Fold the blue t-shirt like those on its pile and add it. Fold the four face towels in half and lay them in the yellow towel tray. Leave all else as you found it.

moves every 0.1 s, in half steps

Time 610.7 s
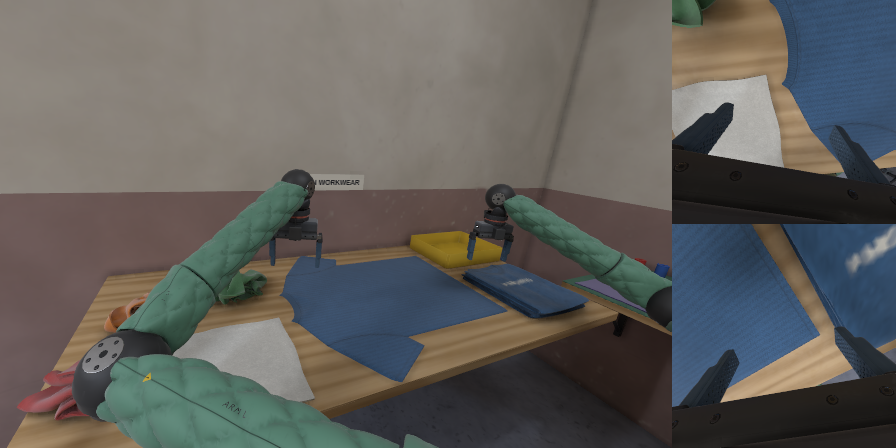C516 R637593490500600500600500505110e726589415 L478587441500600500600500504110e432584336

R502498497 L502496497
R501494498 L501494498
R501488498e489494504 L501488498e505496509
R501480498e489486504 L502478497e505486509
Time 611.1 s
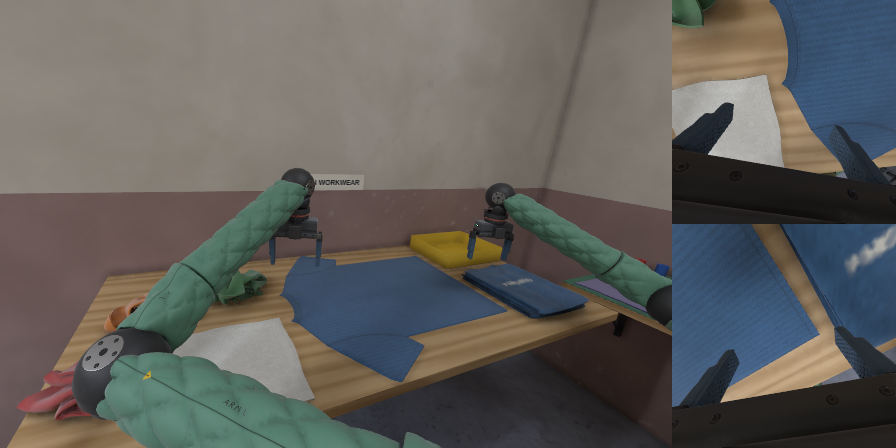C516 R637592490500600500600500505110e726588416 L478585441500600500600500504110e432583336

R502470497e489478504 L502470497e505478509
R502464497e489470504 L502464497e506472512
R502458497e489466504 L503456500e507470513
R501450498e486460504 L503448500e508464516
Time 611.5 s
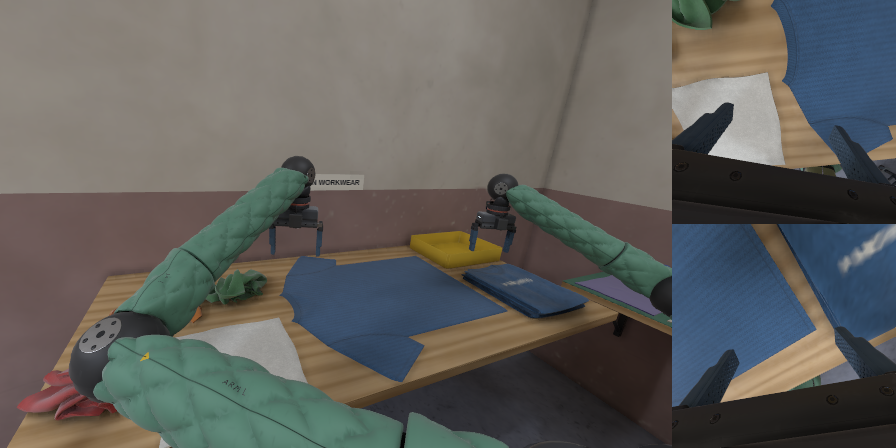C516 R637583490500600500600500505110e726581415 L478577441500600500600500504110e432576337

R500448497e486456504 L502446497e506458512
R502450497e489458504 L501450496e505460509
R502454497e489460504 L502454497e506464512
R501462498e486466504 L503462500e506468512
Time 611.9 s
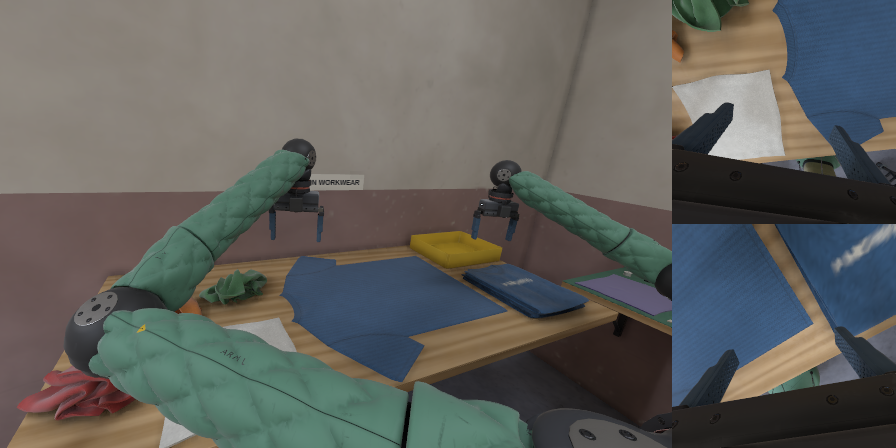C516 R637573490500600500600500505110e726571416 L478567441500600500600500504110e432567337

R501458498e486464504 L503456500e506464512
R502454497e489460504 L502452497e505458509
R502452497e489458504 L502452497e505460509
R502452497e489458504 L502452497e507462513
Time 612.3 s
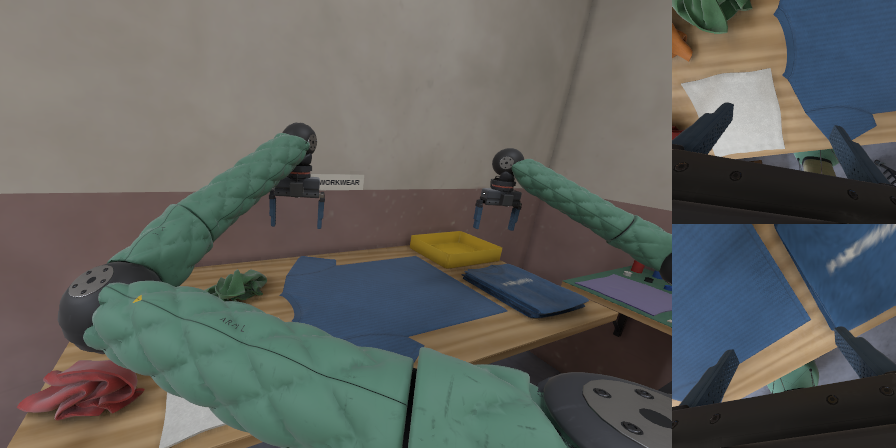C516 R637564490500600500600500505110e726562416 L478558441500600500600500504110e432557337

R502456497e489460504 L502454497e506462512
R502462497e486466504 L501458498e506468512
R501458498e486464504 L501456498e506466512
R501452498e486458504 L504454498e506460512
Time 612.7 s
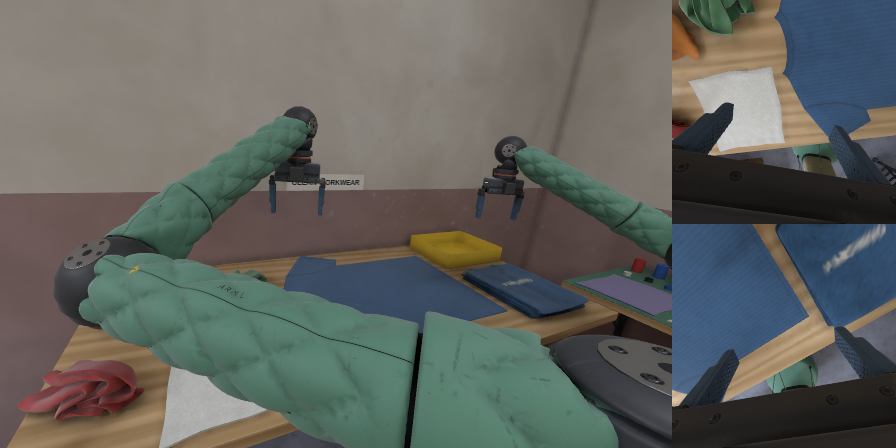C516 R637555490500600500600500505110e726553416 L478548441500600500600500504110e432548337

R502452497e486458504 L502452497e503458512
R502456497e486462504 L502456497e506464512
R502454497e486460504 L502452497e506464515
R502454497e489458504 L504452498e507460513
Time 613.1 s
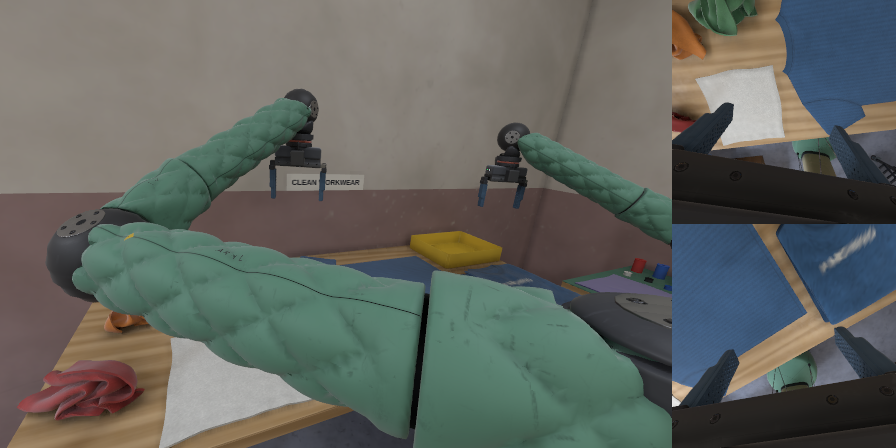C516 R637545490500600500600500505110e726543416 L478539441500600500600500504110e432539337

R502456497e489458504 L502454497e506460512
R502458497e486464504 L502458497e506466512
R501456498e485462506 L501456498e507464513
R501462498e486466504 L501460498e506466515
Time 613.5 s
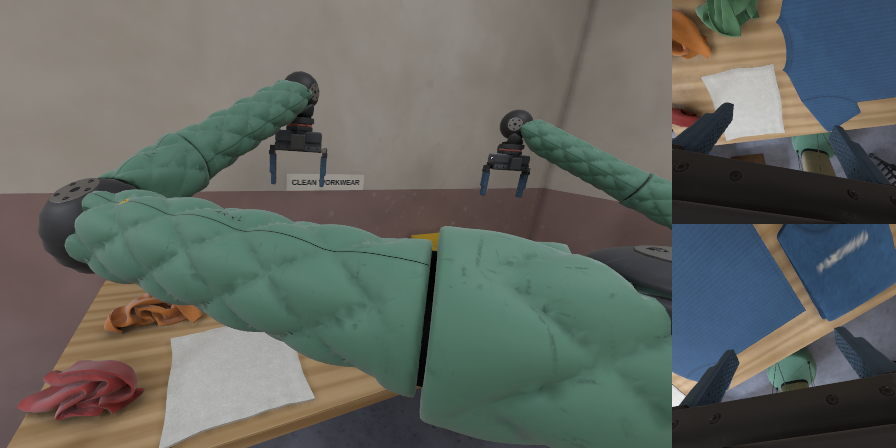C516 R637536490500600500600500505110e726534416 L478530441500600500600500504110e432529336

R504460498e486466504 L502458497e506468515
R502454497e486460504 L504454498e506462515
R502454497e486458504 L502454497e506460512
R502460497e486460504 L502458497e503460512
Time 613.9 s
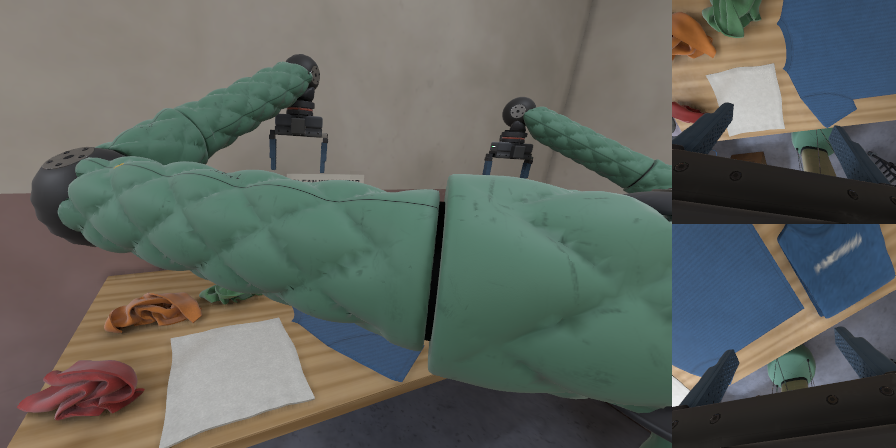C516 R637527490500600500600500505110e726525415 L478521441500600500600500504110e432520336

R502466497e489466504 L502466497e507464511
R502476497e486476504 L502474497e504480514
R501484498 L504482498e506488515
Le508502516
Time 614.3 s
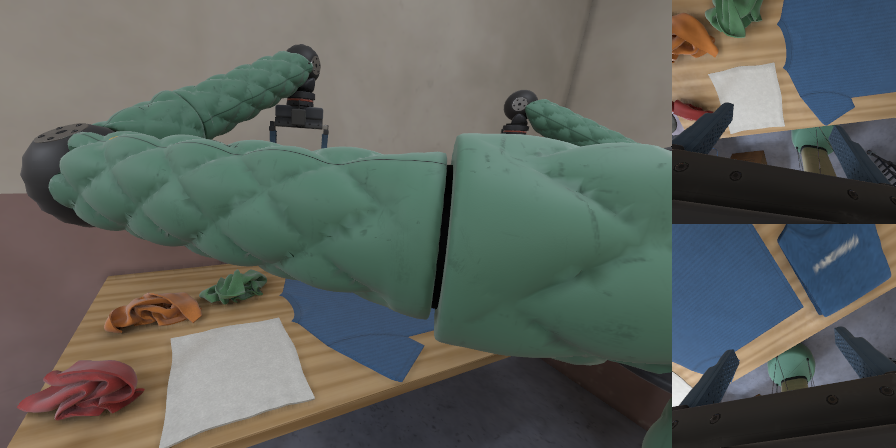C516 R637523490500600500600500505110e726519415 L478517441500600500600500505110e431514336

Re486500504 Le508504516
hold
hold
hold
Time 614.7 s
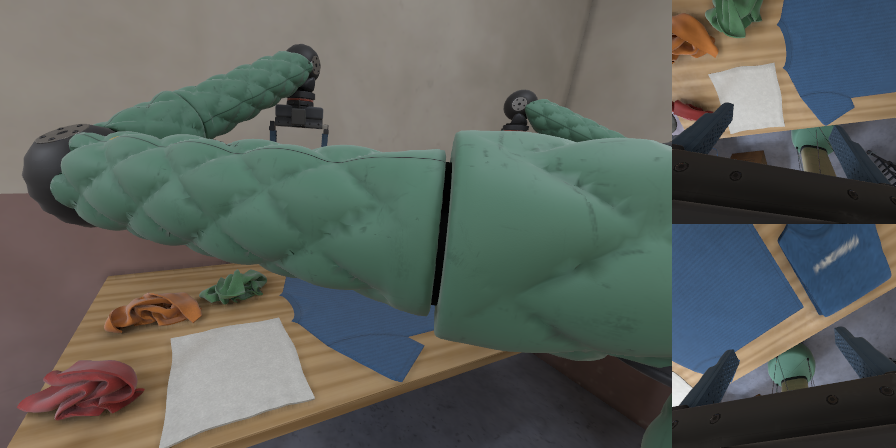C516 R637523490500600500600500505110e726519415 L478517441500600500600500504110e432514336

B500500501
B502499510
B506498526
B510496541
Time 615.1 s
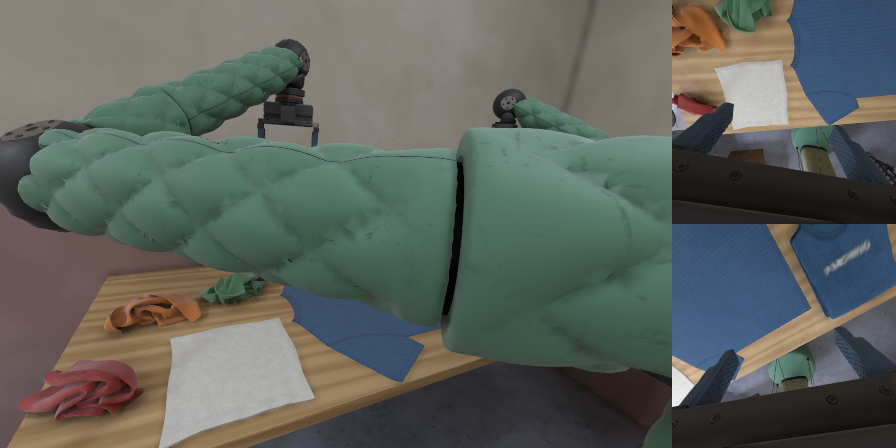C516 R625523492500600500599500510110e720519421 L470516435500600500599500510110e429514329

B513495552
B515495561
B516495565
R507494495 B516495564
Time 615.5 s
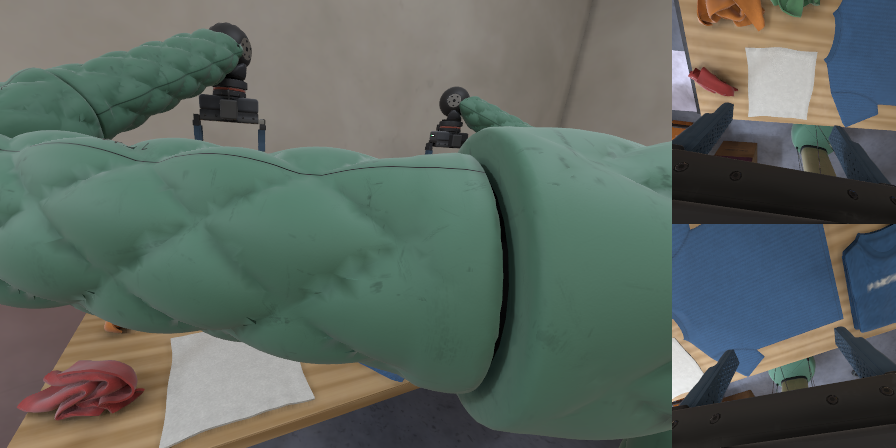C516 R585523497500600500596500529110e693519443 L442517412500600500596500528110e423514301

B514495557
B511496546
B507498531
B503499516
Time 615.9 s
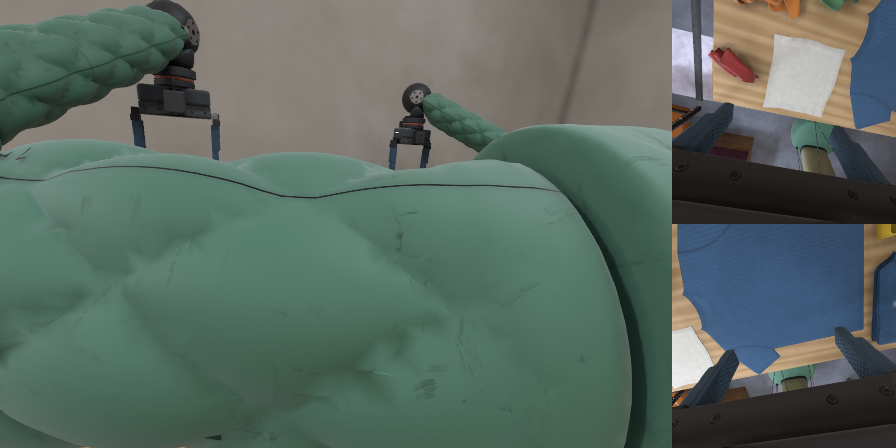C516 R559523495500600500592500540110e671519457 L428517394500600500592500540110e422514279

hold
hold
hold
hold
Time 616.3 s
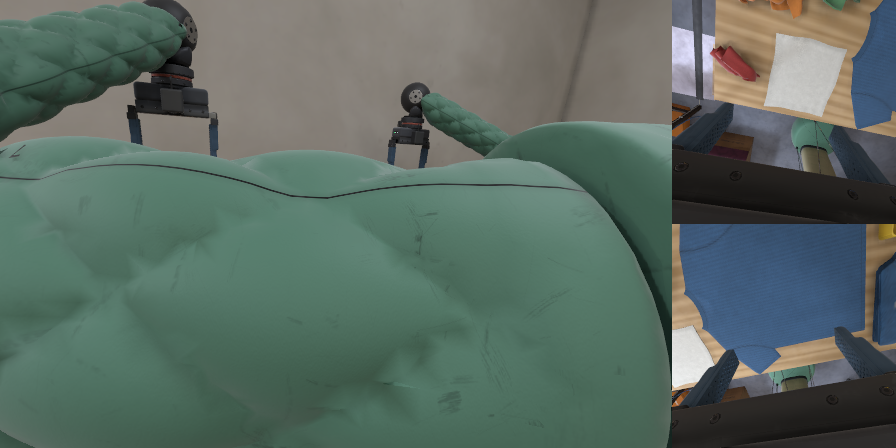C516 R559523495500600500592500540110e669519458 L428517393500600500592500540110e422514278

R501498498 B500500500
B502499500
B506496500
B510492500
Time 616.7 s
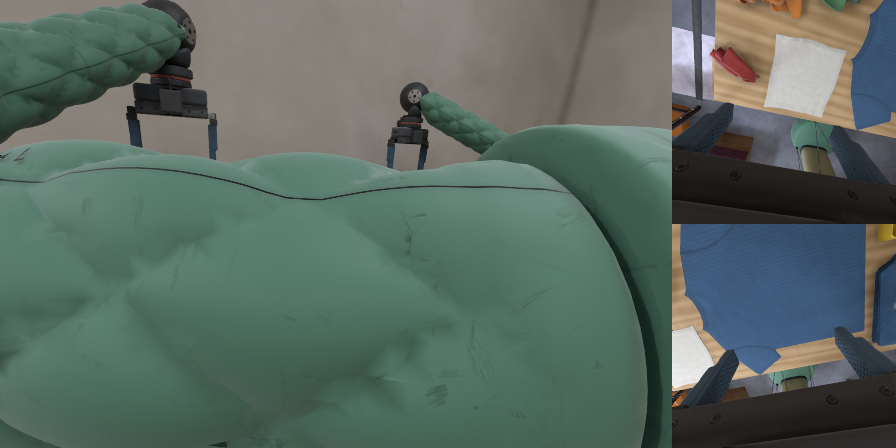C516 R559523496500600500592500540110e669519459 L428517394500600500592500540110e422514279

L508496503 B514489500
B518487499
B522485500
B524483500
